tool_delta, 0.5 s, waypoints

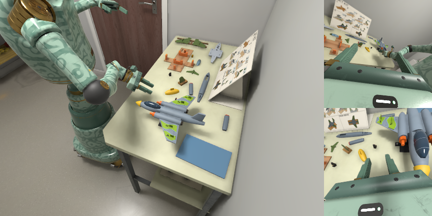R -75 652 716, 84 53 -11, -13 0 -99, 41. L -271 412 1142, 71 12 -70, -63 -35 -70, 110. Base. Camera 1540, -1 75 66, 100 2 0

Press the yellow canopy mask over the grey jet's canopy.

R520416598527440472500 L500500500 B500500500
